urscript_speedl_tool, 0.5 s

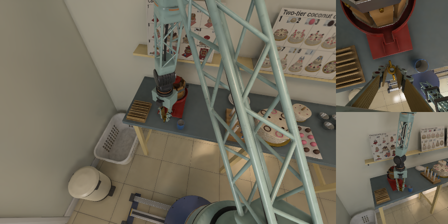R -17 777 533, 0 100 0, 81 0 -58, 29. Base. Camera 844, 0 81 59, 100 0 0

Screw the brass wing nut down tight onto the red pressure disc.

speedl(in_tool([0.108, -0.049, -0.232, 0.01, 0.00, 0.52]), a=5)
rq_move(233)
set_base([0.000, 0.000, 0.000])
